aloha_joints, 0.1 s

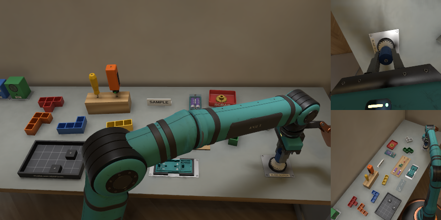R joints -15 13 90 0 77 24, 759 186 64, 0 0 -100, 17 99 0, 31. Base. Camera 308 -332 846, 9 73 -68, 98 -17 -5
[-0.259, 0.221, 1.576, 0.003, 1.342, 0.426, 0.29, 0.000, 0.000, 0.000]

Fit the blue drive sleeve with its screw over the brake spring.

[-0.259, 0.221, 1.581, 0.003, 1.337, 0.426, 0.23, 0.000, 0.000, 0.000]
